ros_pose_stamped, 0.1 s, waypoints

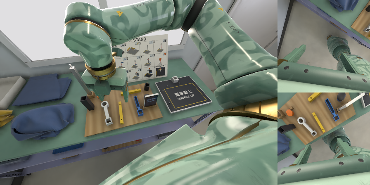R 366 -56 248, -1 0 -100, -58 -82 1, 82. L 276 366 346, 0 0 -100, 0 -100 0, 110. Base. Head -30 52. Camera 153 -38 530, 53 -31 -79, -51 -86 0
right_pose: {position: {x: 0.3657, y: -0.0565, z: 0.2476}, orientation: {x: 0.953, y: -0.303, z: -0.002, w: 0.002}}
right_gripper: {position: 0.0820}
left_pose: {position: {x: 0.2756, y: 0.3662, z: 0.3462}, orientation: {x: 1.000, y: 0.001, z: 0.000, w: 0.000}}
left_gripper: {position: 0.1100}
base: {forward: 0.0000, left: 0.0000, turn_left: 0.000}
head: {pan: -0.530, tilt: 0.916}

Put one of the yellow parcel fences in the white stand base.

right_pose: {position: {x: 0.4037, y: -0.0848, z: 0.2114}, orientation: {x: 0.897, y: -0.441, z: 0.002, w: 0.000}}
right_gripper: {position: 0.0710}
left_pose: {position: {x: 0.2755, y: 0.3667, z: 0.3460}, orientation: {x: 1.000, y: 0.001, z: 0.000, w: 0.000}}
base: {forward: 0.0001, left: 0.0005, turn_left: 0.001}
head: {pan: -0.520, tilt: 0.916}
